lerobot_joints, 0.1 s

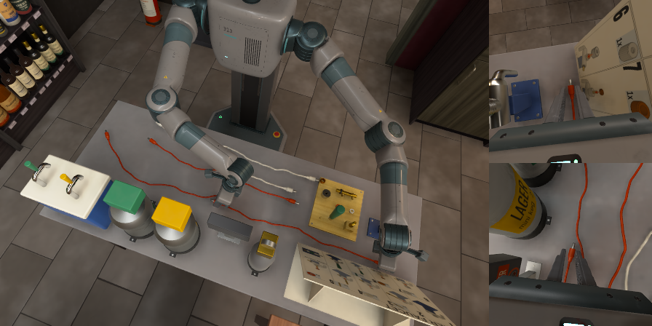R joints 85 -8 -94 65 -106 98 -19, 656 97 34, 13 -27 -95, -99 -5 -12, 24. L joints 70 56 -63 53 -124 87 -96, 669 731 33, 4 32 -95, 100 -1 3, 24. Torso joints 641. Base. Camera 971 268 1081, -43 -11 -90, -33 94 4
{"right_j1.pos": 84.7, "right_j2.pos": -7.9, "right_j3.pos": -93.6, "right_j4.pos": 64.8, "right_j5.pos": -105.6, "right_j6.pos": 97.5, "right_j7.pos": -18.9, "right_grip.pos": 19, "left_j1.pos": 70.2, "left_j2.pos": 56.0, "left_j3.pos": -62.7, "left_j4.pos": 52.8, "left_j5.pos": -123.7, "left_j6.pos": 87.4, "left_j7.pos": -96.3, "left_grip.pos": 19, "t1.pos": 640.8, "forward.pos": 0.0, "left.pos": 0.0, "turn_left.pos": 0.0}

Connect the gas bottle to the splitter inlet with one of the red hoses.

{"right_j1.pos": 83.6, "right_j2.pos": -8.2, "right_j3.pos": -94.4, "right_j4.pos": 64.1, "right_j5.pos": -106.4, "right_j6.pos": 96.5, "right_j7.pos": -19.3, "right_grip.pos": 19, "left_j1.pos": 69.0, "left_j2.pos": 55.8, "left_j3.pos": -62.8, "left_j4.pos": 52.4, "left_j5.pos": -123.6, "left_j6.pos": 86.0, "left_j7.pos": -96.0, "left_grip.pos": 19, "t1.pos": 640.9, "forward.pos": 0.1, "left.pos": -0.1, "turn_left.pos": 0.0}
